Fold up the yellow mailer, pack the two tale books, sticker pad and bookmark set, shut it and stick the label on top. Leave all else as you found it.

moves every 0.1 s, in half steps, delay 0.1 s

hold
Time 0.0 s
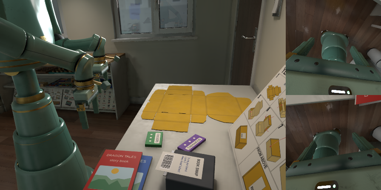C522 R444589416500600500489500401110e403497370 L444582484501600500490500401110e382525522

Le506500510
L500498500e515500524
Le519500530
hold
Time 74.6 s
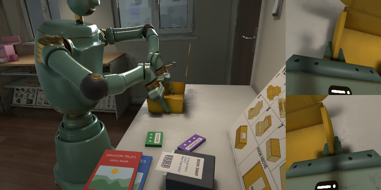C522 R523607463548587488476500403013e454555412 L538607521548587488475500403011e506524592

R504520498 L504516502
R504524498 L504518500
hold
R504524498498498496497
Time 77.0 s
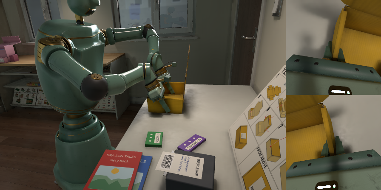C522 R524607463548587488476500403018e454555411 L538608521547587488476500403010e506524591

R502500494
R502502494 L506514502500498496503
R502508496
R500516496
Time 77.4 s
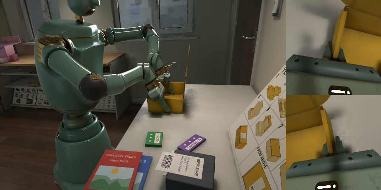C522 R524606463550586488476501403015e453555411 L538608521547587488476499403013e506524591

R500524496
R500528496
R500526494
hold
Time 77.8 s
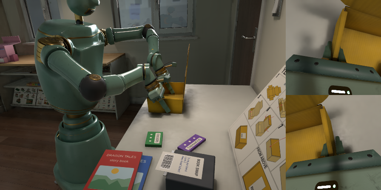C522 R524608463549586489476501403014e453555411 L538608521547587488476499403013e506524591

R502522494498500498500
hold
hold
R504510498498500496495 L504504500502500496496
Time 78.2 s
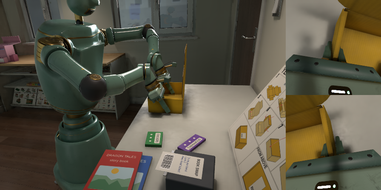C522 R523608463548587489476501403014e454555411 L538608521547587488476499403013e506525591

R504502498e500494498 L504496496
R505500478 L505496478500500496500
R503500456 L505496456498500496497
R499502446500502496497 L503496448500502496500
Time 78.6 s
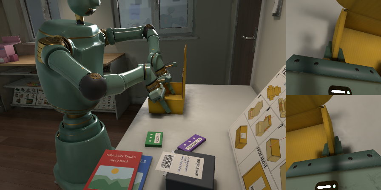C522 R524607460548587488476500403010e453554410 L539607517547587488476500403010e507524589

R499504446 L505498448
R501504446 L505500448
R501504446 L503500448e499502450
R501504446498502498500 L503500448500502498500e497500450
